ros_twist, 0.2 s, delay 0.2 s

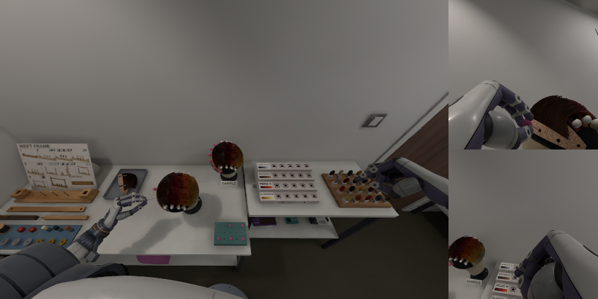R 440 -284 521, 18 62 -76, 96 5 26, 0, tips 21 44 81, 18 48 125, 6 44 75, -10 40 66, -22 39 59. L 338 413 272, 69 -67 -28, -46 -10 -88, 3, tips 14 -38 124, 24 -56 125, 6 -55 125, -10 -43 56, -22 -42 51. Base. Head 13 44. Camera 130 19 857, 70 17 -70, 23 -97 0

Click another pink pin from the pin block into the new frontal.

right_twist: {linear: {x: 0.000, y: 0.000, z: 0.000}, angular: {x: 0.00, y: 0.00, z: 0.00}}
right_gripper: {position: 0.000}
right_thumb: {thumb_x: 0.000, thumb_y: 0.000, thumb_z: 0.000}
right_index: {index_x: 0.000, index_y: 0.000, index_z: 0.000}
right_middle: {middle_x: 0.000, middle_y: 0.000, middle_z: 0.000}
right_ring: {ring_x: 0.000, ring_y: 0.000, ring_z: 0.000}
right_little: {little_x: 0.000, little_y: 0.000, little_z: 0.000}
left_twist: {linear: {x: 0.007, y: -0.012, z: -0.013}, angular: {x: -0.03, y: -0.08, z: 0.02}}
left_gripper: {position: 0.000}
left_thumb: {thumb_x: 0.000, thumb_y: 0.000, thumb_z: 0.000}
left_index: {index_x: 0.000, index_y: 0.000, index_z: 0.000}
left_middle: {middle_x: 0.000, middle_y: 0.000, middle_z: 0.000}
left_ring: {ring_x: 0.000, ring_y: 0.000, ring_z: 0.000}
left_little: {little_x: 0.000, little_y: 0.000, little_z: 0.000}
cmd_vel: {linear: {x: 0.000, y: 0.000}, angular: {z: 0.00}}
head: {pan: 0.00, tilt: 0.00}
